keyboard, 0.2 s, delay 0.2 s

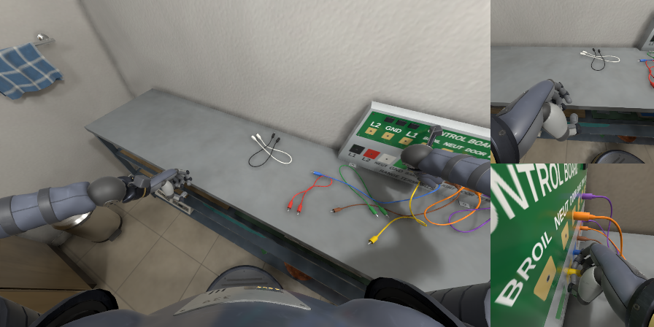R 668 518 371, 33 80 51, 83 1 -55, 0, tips 13 36 105, 18 58 109, 7 45 62, -10 44 55, -22 42 50. L -193 505 281, 57 82 -8, -14 0 -99, 13, tips 17 -27 107, 17 -67 107, 7 -44 74, -10 -40 66, -22 -39 60. Base. Head -2 52. Camera 595, 0 78 62, 100 0 0

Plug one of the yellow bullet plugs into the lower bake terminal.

R> a1 s3 x1 thumb 0 -3 2 index -1 2 2
